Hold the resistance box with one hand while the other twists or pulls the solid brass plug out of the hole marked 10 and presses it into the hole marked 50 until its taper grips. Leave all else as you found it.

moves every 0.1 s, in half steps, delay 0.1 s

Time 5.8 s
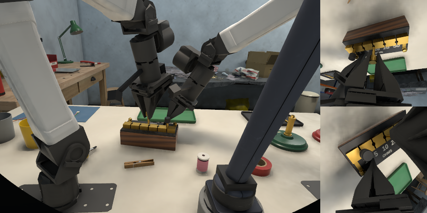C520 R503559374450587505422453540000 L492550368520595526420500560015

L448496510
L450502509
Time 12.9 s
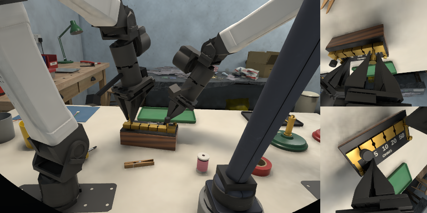C520 R503559374450587506422453540000 L480554370520595525420501560015

L476540457478498511500
L467556434468500517500
L455570412456498522500
L445580394447498527500
L443582388445500529500
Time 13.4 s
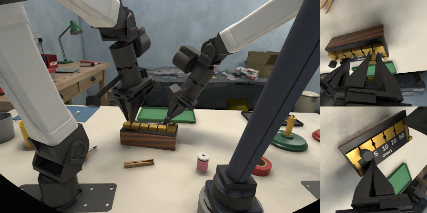C520 R503559374450587506422453540000 L480554369519595525420500560015

L443578391447498527500
hold
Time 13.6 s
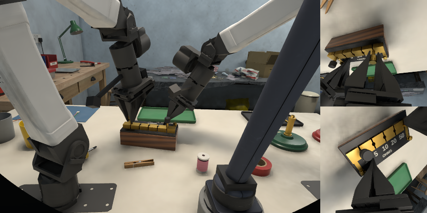C520 R503559374450587506422453540000 L479555369518595524420501560015

hold
L459558416459500523500
L472542443471500515500
L483524468484498509500
L490512482493500504517
L491512487493500504500
